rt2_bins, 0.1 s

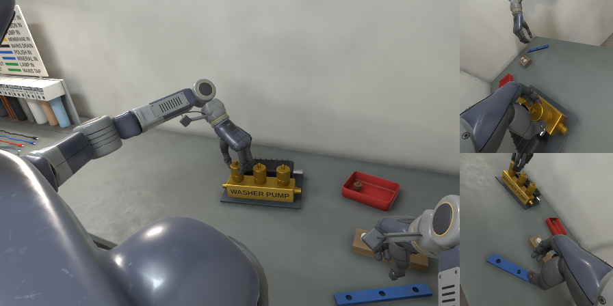R 447 -339 96, 0 0 -100, 84 54 0, 27, tips 15 26 124, 24 68 126, 6 68 125, -10 40 67, -21 39 60. L 596 91 107, 0 -1 -100, 12 99 -1, 31, tips 14 -22 124, 24 -68 125, 6 -69 125, -10 -43 56, -22 -41 51. Base. Camera -1 -334 594, 69 51 -51, 54 -84 -11

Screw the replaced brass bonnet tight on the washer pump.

0 128 128 128 128 128 128 185 128 128 128 128 128 128 128 128 128 128 128 128 128 128 128 128 128 128 128 128 158 164 128 129 128 128 126 129 128 127 128 128 128 128 128 128 128 128 128 128
